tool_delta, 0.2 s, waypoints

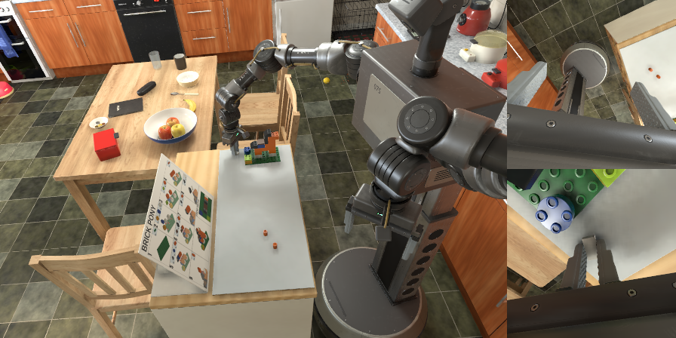R -170 1055 1216, 0 100 0, -45 0 -89, 15. L 204 616 410, 0 100 0, -82 0 57, 110. Base. Camera 1078, -6 69 72, 100 8 0

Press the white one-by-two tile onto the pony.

R491508478500500500485 L500500500 B500500500
